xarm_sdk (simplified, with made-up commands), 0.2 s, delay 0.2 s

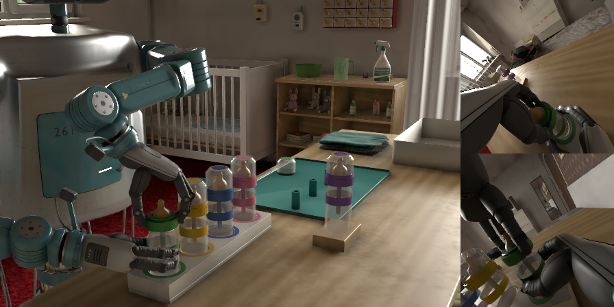R 507 -50 874, 6 96 -26, 100 -6 0, 48, tips 16 13 125, 21 75 125, 5 76 125. L 505 -48 936, 0 0 -100, -47 -88 0, 51, tips 15 -14 124, 21 -80 125, 3 -79 125. Base. Camera 1260 -578 1291, -71 66 -25, 68 73 -1
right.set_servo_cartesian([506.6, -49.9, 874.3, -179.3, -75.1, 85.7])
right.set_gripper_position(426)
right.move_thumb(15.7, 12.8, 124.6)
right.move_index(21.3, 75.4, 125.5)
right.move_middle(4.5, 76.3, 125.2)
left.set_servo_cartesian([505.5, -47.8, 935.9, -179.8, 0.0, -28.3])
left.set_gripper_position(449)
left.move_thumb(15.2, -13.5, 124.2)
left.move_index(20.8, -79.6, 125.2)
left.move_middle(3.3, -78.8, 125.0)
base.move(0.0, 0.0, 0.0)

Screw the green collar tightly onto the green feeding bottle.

right.set_servo_cartesian([506.6, -50.0, 874.4, -179.3, -75.1, 85.7])
right.set_gripper_position(297)
right.move_thumb(19.1, 53.8, 112.5)
right.move_index(20.1, 49.2, 117.7)
right.move_middle(4.9, 60.5, 121.1)
left.set_servo_cartesian([505.7, -48.0, 932.6, -179.8, 0.0, -28.3])
left.set_gripper_position(320)
left.move_thumb(17.1, -43.3, 117.3)
left.move_index(20.2, -60.0, 121.4)
left.move_middle(4.0, -67.5, 122.3)
